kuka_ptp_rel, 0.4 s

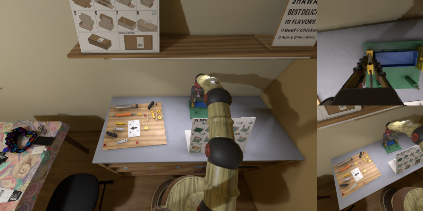R joints -4 57 15 50 0 57 -5, 828 49 65, 1 -1 -100, 15 -99 1, 20. Torso joints 268. Base. Camera 57 209 932, 60 14 -79, 22 -98 0

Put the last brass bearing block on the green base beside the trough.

PTP_REL {A1 0.02, A2 0.84, A3 -0.08, A4 -0.59, A5 -0.05, A6 -0.03, A7 0.02}
GRIP(0.2)
